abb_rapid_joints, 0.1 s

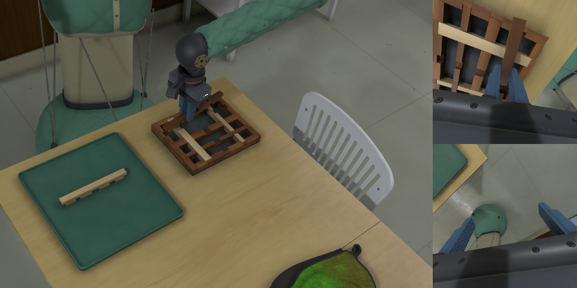R joints 123 70 -99 121 -69 103 -127, 590 -374 313, 0 0 -100, 0 -100 0, 110. L joints 115 50 -118 128 96 -73 17, 604 186 73, 1 0 -100, -83 -55 -1, 15. Torso joints 483. Camera 1646 -97 1120, -64 24 -73, 22 97 12
T_ROB_R: MoveAbsJ [122.8,69.5,-98.6,120.7,-68.9,103.0,-127.3], vmax, fine, tool0;
T_ROB_R: g_MoveTo 110.0;
T_ROB_L: MoveAbsJ [114.6,49.8,-118.4,127.5,96.3,-73.2,16.6], vmax, fine, tool0;
T_ROB_L: g_MoveTo 14.8;
Set_torso [483.5];

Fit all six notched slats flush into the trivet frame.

T_ROB_R: MoveAbsJ [122.8,69.5,-98.6,120.6,-69.0,102.9,-127.3], vmax, fine, tool0;
T_ROB_L: MoveAbsJ [113.5,51.1,-119.0,128.9,94.4,-72.7,9.6], vmax, fine, tool0;
T_ROB_L: g_MoveTo 0.0;
